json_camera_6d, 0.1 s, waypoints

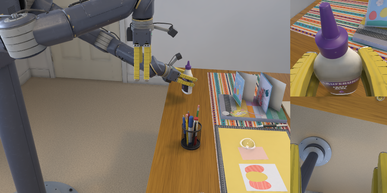R -6 -82 1025, 1 87 50, -6 50 -86, 110. L 229 -90 1602, 83 21 52, 38 46 -80, 62. Camera 848, -1 -87 -50
{"right": {"position": [-0.006, -0.082, 1.025], "rotation": [0.998, 0.019, -0.061, -0.062, 0.500, -0.864], "gripper": 0.110}, "left": {"position": [0.229, -0.090, 1.602], "rotation": [0.408, -0.864, -0.296, 0.383, 0.456, -0.803], "gripper": 0.062}}

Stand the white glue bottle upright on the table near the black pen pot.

{"right": {"position": [-0.006, -0.082, 1.025], "rotation": [0.998, 0.019, -0.061, -0.062, 0.500, -0.864], "gripper": 0.110}, "left": {"position": [0.218, -0.076, 1.576], "rotation": [0.402, -0.870, -0.286, 0.409, 0.450, -0.794], "gripper": 0.061}}
